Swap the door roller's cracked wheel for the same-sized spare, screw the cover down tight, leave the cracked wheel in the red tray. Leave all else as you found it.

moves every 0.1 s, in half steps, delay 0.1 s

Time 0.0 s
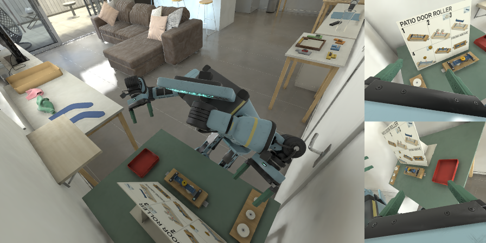C546 R434661415523562425410543508110e423685505 L541654310430558458469528591110e510611364

hold
R500496500 L500496500
R500486500e502484502 L500488500e497496493
R502474500e503470507 L502476500e496486491
R502464500e505460507 L502466500e497476493
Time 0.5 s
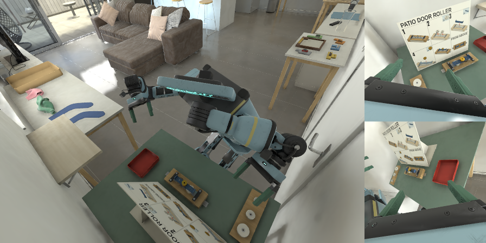C546 R434659415523562425410543508110e423683505 L541652310430558458469528591110e509611364

R502456500e505454505 L502456502500500502500e498470498
R500446502500500502500e504446503 L500446500e500466500
R500448500e504446503 L500448500e502464502
R502450500e504450501 L500452500e503462505
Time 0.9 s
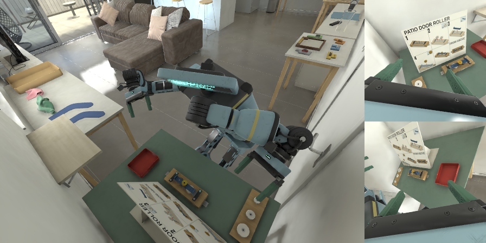C546 R434648415522562425410542508110e424673506 L542641310430557458469528591110e509604363

R500456500e505454503 L502456500e503462505
R500458500e507456506 L500460500e503462505
R500460500e507456506 L500460500e503462505
R500456500e509452506 L502458500500500502500e503460505
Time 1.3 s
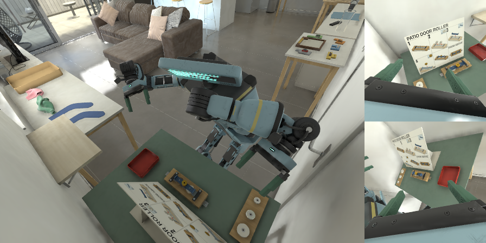C546 R434638415523562425410542508110e425662507 L542632310430557458469528591110e510596364

R502454500500500502500e509450508 L502456502e505460505
R502456500e511452508 L502456502e505460507
R500458500e513454509 L500458500e504460509
R500456500e513450509 L500458500e504460511
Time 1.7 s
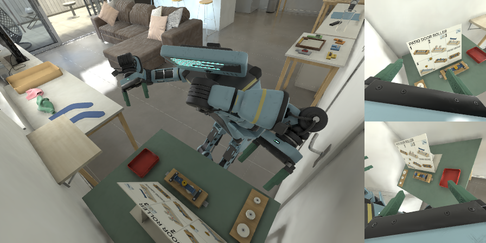C546 R434628415522562425409541508110e427651508 L542622310429557458469528591110e511587365

R500458500e514452509 L500458500e504464511
R500458502e517452507 L500458500e506464511
R500460500e518450510 L500460500e505464513
R500468498e520452510 L498466500e505470515
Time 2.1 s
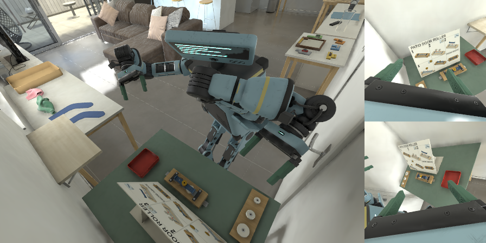C546 R434619415522562425409541508110e431640509 L542612310429557458469528591110e512579368

R498480498500500498500e524460511 L496476499500500498500e503478515
R495492497e521474508 L495488497e500492510
R494502499500500498500 L495500497500500498500e494508499
R496510499
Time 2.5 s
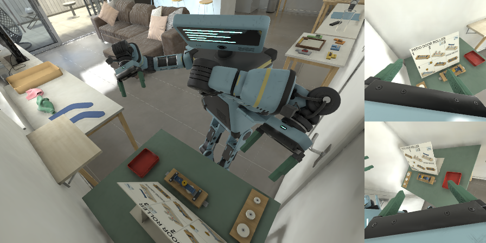C546 R434615415523562425410542507110e435631511 L542608310430557458469528591110e513574371

hold
R502488500500500502500
L504496501500500500500
R502498500
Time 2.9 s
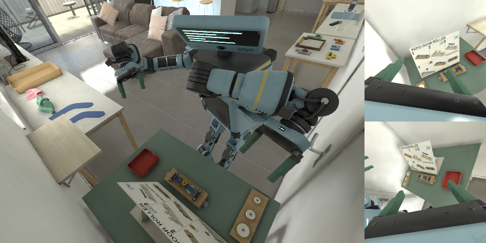C546 R433616415523562425410543508110e435632511 L541608310430558458469528591110e512575370

B500498506
B500495516
B499491528
B499487539
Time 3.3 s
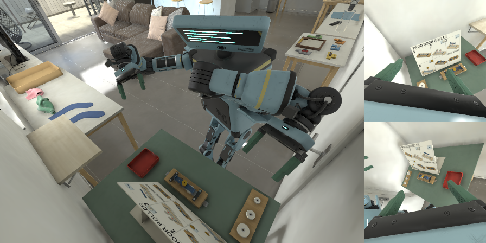C546 R434616412526562426410543505110e433632509 L545609310431558456466528590110e513576370

B499484549
B498481557
B498479564
B499477570
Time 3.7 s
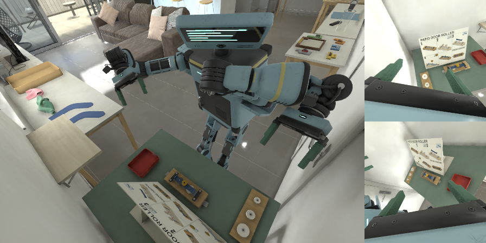C546 R438616401537562431410543491110e423632498 L564609318439558446453528584110e522575371

B499476575
B499476577
L498500500 B499475578
B499475576
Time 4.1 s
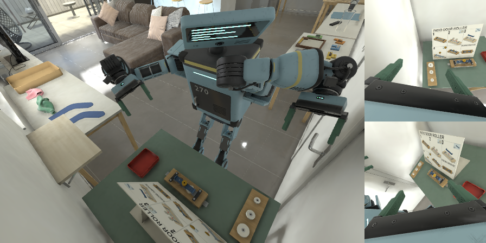C546 R447616386552562441415543471110e411632477 L588608333453558434435528571110e535575376

B499476574
B499478569
B499479564
B499482556
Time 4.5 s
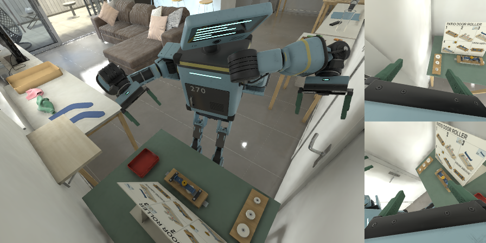C546 R459616373563562454423543452110e403632454 L608608353469558425421528555110e547575383

B499485547
B499488537
B499492526
B499495515
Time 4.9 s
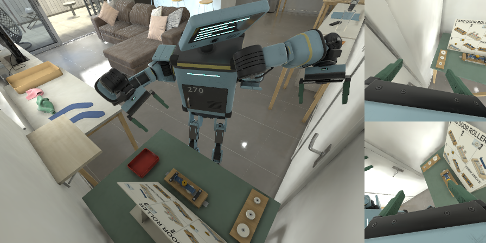C546 R467616367569562463430543443110e401632438 L617608367479558421415528544110e554575389

hold
hold
hold
hold
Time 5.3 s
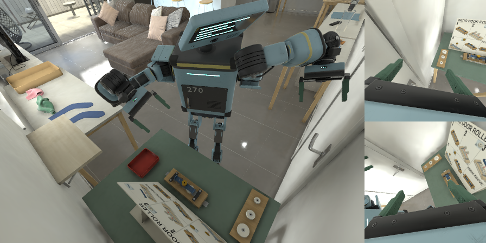C546 R468616366569562464431543442110e401632435 L619608369480558421414528542110e555575391

hold
R503514495502502502460 L505484507496494499460e493484515
R509532486503506507460 L509468514492486500460
R517558475504510513460 L514454523488478500460e487490514
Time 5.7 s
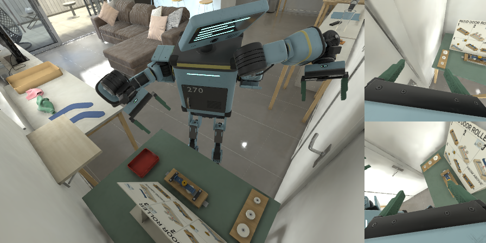C546 R469618365568563463430542443101e401632435 L619606369483557419413529539093e555574392

R521580466507514518460 L517446526486472499460e488508500
R522594460508516520464 L518444522485468501460e491522486
R523596458508516522500e513514486 L515450515485468501473e490536478
R522594460508518522500e529512477 L513458509486466499500e482544480
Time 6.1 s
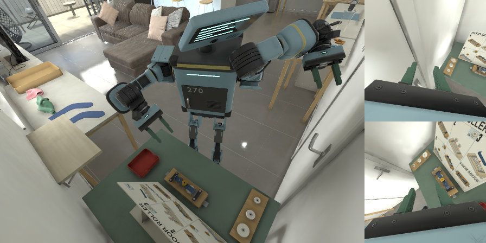C546 R473636358555574461419535453044e404635432 L623595375501548412406532516035e552575392

R522592462507518524500 L510466502488464500500e476554479
R522604464509518524500 L506478491490462500500e476578469
R520600463509518524500 L503484484488462498500e475588471
R520598463509520524500 L500488478488464498500e478600469
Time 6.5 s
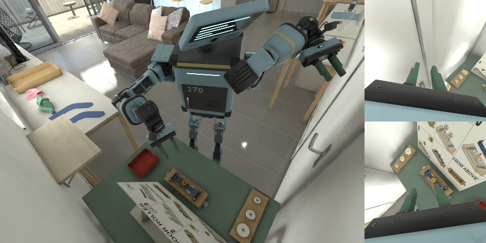C546 R478658350536585461409523466044e411638426 L625588375526540412406532487030e548588387

R519594465507520526500 L500488478486464497500e480602478
R520594469507520526500 L499488473487466495500e488610479
R520588473509520524500 L498484471483466493500e504618478
R514566480507514518500 L496480469482468490500e520620480
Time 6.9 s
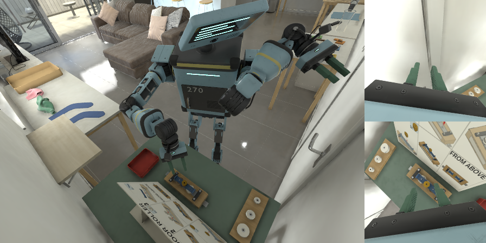C546 R483679342514592464402507481044e423642418 L625585369550531419415532459030e543610381

R509540487504508513500 L497476467480470490500e532614484
R503516495501504506500 L494468468476472487500e536602493
L494466470477474483500e544594495
L492462470478476479500e539578500
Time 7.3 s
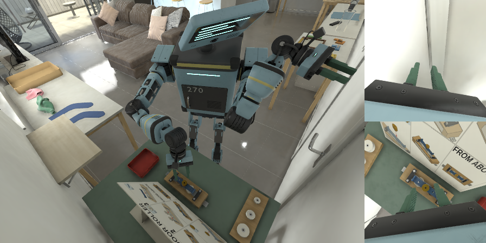C546 R484687340504594466401500487044e431643415 L623579362570513429429531436030e549634378

L489460471478478479500e528564504
R500500500 L489458473476478477500
L488458477476480477500
L484458480477482475500e521540508
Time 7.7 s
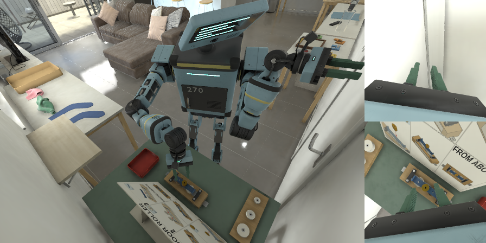C546 R484687340505594466401500487044e430644415 L621570356581489442447529420030e557649378

L483456482477482473500e517532507
L479458483479482473500
L478460487479482473500
L476460489477482471500
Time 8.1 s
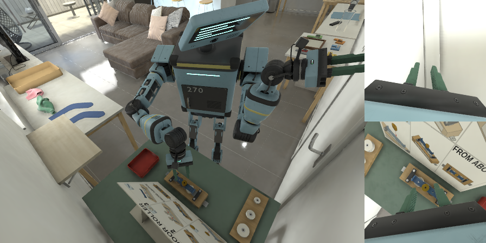C546 R484687340505594466401500487044e430644415 L617561353583465457464523410030e561656380

L475462493479482471500
L471466494479482473500
L470470498479482473500
L467474500479482473500
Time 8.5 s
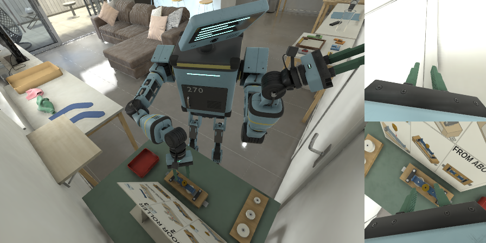C546 R484687340505594466401500487044e430644415 L611553351578442477480513403030e570660379

L467478502477482473500
L466482505477482475500
L468486508477484475500
L467490514475484474500
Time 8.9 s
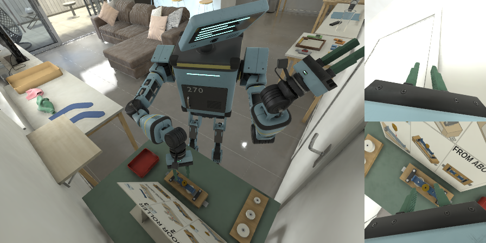C546 R484687340505594466401500487044e430644415 L603548352567426498495499400030e581660378

L468496518474482476500
L467502524472482478500
L468506528471484480500
L469512531471484480500
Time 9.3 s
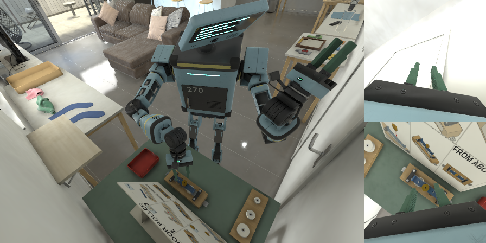C546 R484687340505594466401500487044e430644415 L596548356552417522506478403030e593658377

L469516534471484480500
L468522536469486482500
L468526536469486482500e536484501
L468530538469486480500
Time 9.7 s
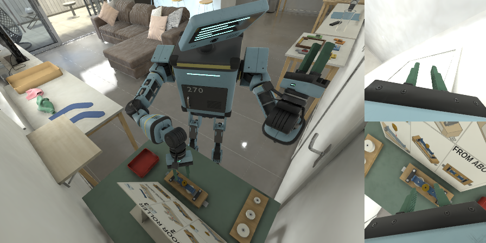C546 R484687340505594466401500487044e430644415 L589552364536419545511455411030e600656377

L470534539469486482500
L468540538469486482500
L466544536469486482500
L465548534469486480500
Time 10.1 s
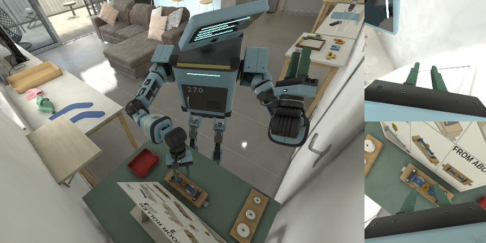C546 R484687340505594466401500487044e430644415 L582560372519428566512435425030e607653377

L465550534469486480500
L467554532469486482500
L468560528467486481500
L467564524469486480500
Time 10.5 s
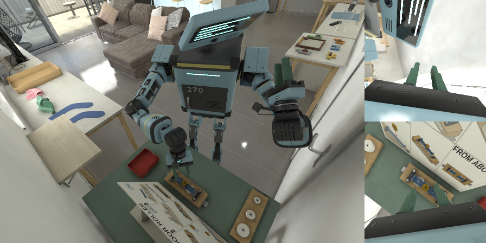C546 R484687340505594466401500487044e430644415 L574572379502443582508418443030e612652378

L465568522469486480500
L466572518469486480500
L466574516469486480500
L465578513469486480500
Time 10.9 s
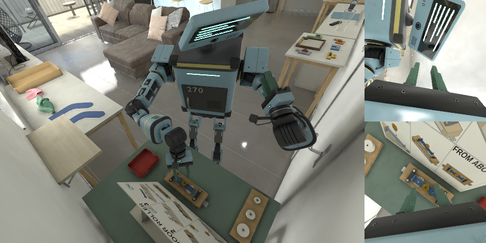C546 R484687340505594466401500487044e430644415 L567587384485464592500407464030e616651379

L463582511469484480500e521492506
L462586507469484480500e525490507
L462588505469484482500e519494506
L461590502469484483500
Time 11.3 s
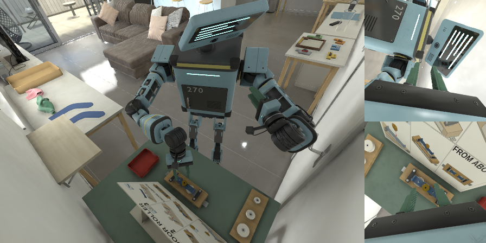C546 R484687340505594466401500487044e430644415 L559605386471489595488402485030e620650381

L464586499470484486500
L478554498482490490500
L492518498
L500502500498500500500
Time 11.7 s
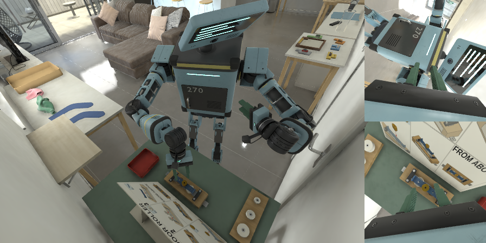C546 R484687340505594466401500487044e430644415 L553620386463508592480402500030e622651382

hold
R500502500 L496506499496498499500
R500508500506500501500 L482538496485494495500
R502516502512502502500 L469572492474488489500
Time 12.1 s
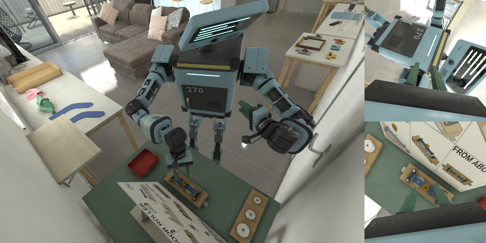C546 R484687340505594466401500487044e430644415 L552621386462511592479402503030e622651382

R504528503520502504500 L464588487468486487500
R504538503528500504500 L467588483466486487500
R504546503534500505500 L470584478466486487500
R503546505534500505500 L473582472466486487500
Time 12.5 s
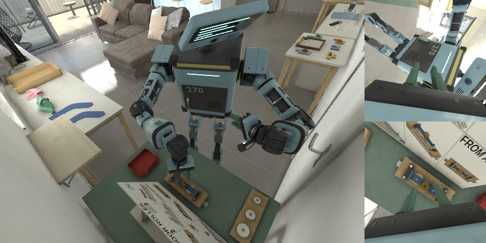C546 R485694341502599483401500487044e437644412 L544640383455536582469408523030e622653383

R503542505524500505500 L476578469466486489500
R501536504514500503500 L478574465464486489500
R502532502508500502500 L481570462464486487500
R500526500502508500500 L484566458464486487500
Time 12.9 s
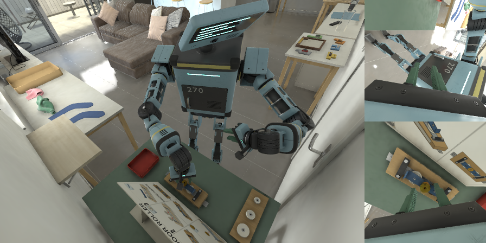C546 R485703342500600500401500487044e448644409 L539657375452559565458420542030e622654383

R500514498498546500500 L487562454464488489500
R500504498498586500500 L491558453466488489500
R500500500498604500500 L494554450466488487500
R500500502498600500460 L497550446464488487500
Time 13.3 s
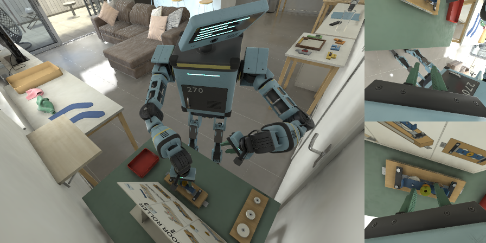C546 R485706342500600500405500530044e450646409 L536670365453578542447437557030e622654383

R500500500500562500460 L497544446464488487500
R500500498500522500463 L499540445464488487500
L501536443466488487500
L503534444466490487500
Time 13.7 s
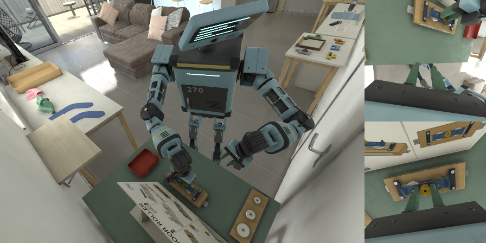C546 R485706342500600500423500564027e450647409 L536680353459590516437460566030e621653382

L503528444464490487500
L505524446464490487500
L506520450468490487500
L505514456471492490500
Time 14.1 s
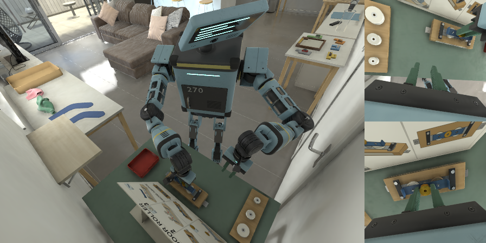C546 R485706342500600500423500564027e450647409 L537686341468594489429484568030e620653382

L503510464475494491500
L501508474481494492500
L501504486
hold
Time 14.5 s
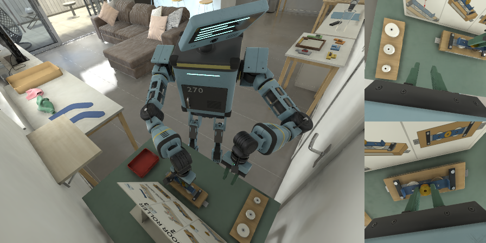C546 R485706342500600500423500564027e450647409 L537688334475593472425500566030e619653381

hold
hold
R500500500500454500500
R500500500500408500500
R500500500502392500500
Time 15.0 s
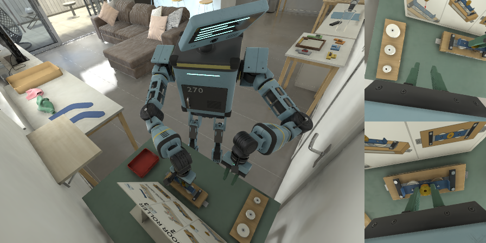C546 R485706342500600500415500553027e450647409 L537688334475593472425500566030e619653381

R500500500502392500500
R500498500502390502500
R500498500502390502500
R500498500502392502500
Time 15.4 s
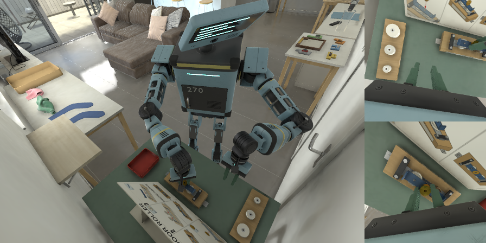C546 R485706342501600500404500473027e449645409 L537688334475593472425500566030e619653381

R500498500502392502500
R498498500502390502500
R498498500502390502500
R498498500502392500500
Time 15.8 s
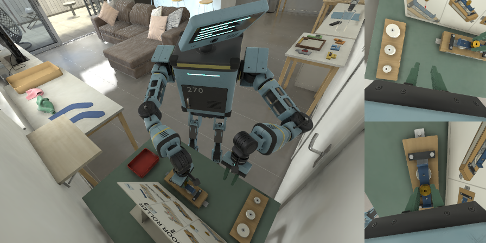C546 R486706342500600500454500411027e448643408 L537688334475593472425500566030e619653381

R498498500502392500500
R498498498502392500500
R498498498502390502500
R498496498502390502500
